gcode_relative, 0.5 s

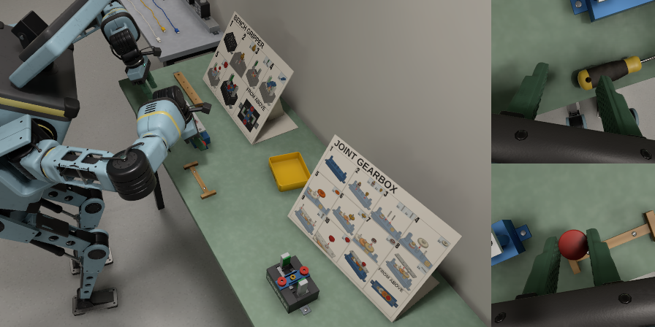R 536 -189 121, 38 -1 -93, -1 -100 0, 28. L 432 126 115, 29 -10 -95, -33 -94 0, 50. Base. Camera 366 -1253 1184, 19 65 -74, 96 -29 0

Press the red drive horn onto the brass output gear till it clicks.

T1 G91 G1 X-4.3 Y109.3 Z-0.5 A0.6 B-0.2 C17.5 S0.0
